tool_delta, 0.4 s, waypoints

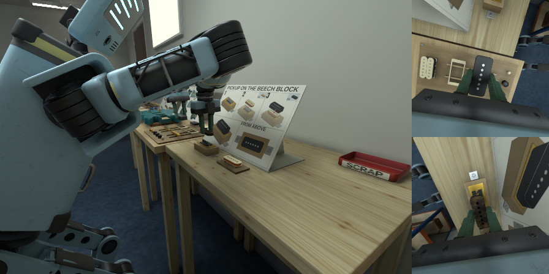R -2 191 756, 2 100 1, 86 -2 50, 27. L -134 166 980, 12 97 -22, -86 0 -51, 35. Base. Camera 285, -1 28 96, 100 3 0

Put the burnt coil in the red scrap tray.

R360509483501499509473 L501500500500500500465 B500500500
